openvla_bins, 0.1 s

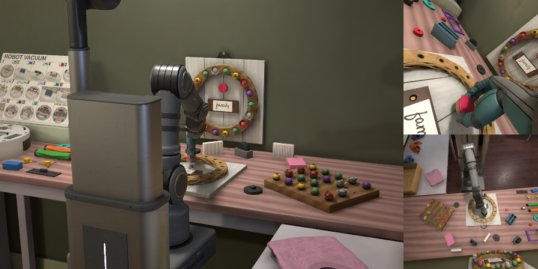R -34 77 1908, 1 97 25, -4 -25 97, 28, tips 13 17 105, 20 57 106, 5 57 105. Base. Camera 1381, 0 -97 -25

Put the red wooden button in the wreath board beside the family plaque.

128 131 129 128 128 128 40 128 128 128 128 128 128 128 128 128 128 128 128
